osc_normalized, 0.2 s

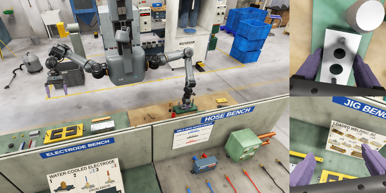R 301 -520 1404, 59 -1 -81, 34 -90 26, 94. L 164 549 890, 0 0 -100, 100 -3 0, 65. Base. Camera 1315 -181 2072, -76 19 -62, 27 96 -3

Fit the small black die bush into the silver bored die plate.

[0.000, 0.000, 0.000, 0.000, 0.000, 0.000, -1.00, 0.000, 0.000, 0.059, 0.000, 0.000, 0.000, -0.51, 0.000, 0.000, 0.000]
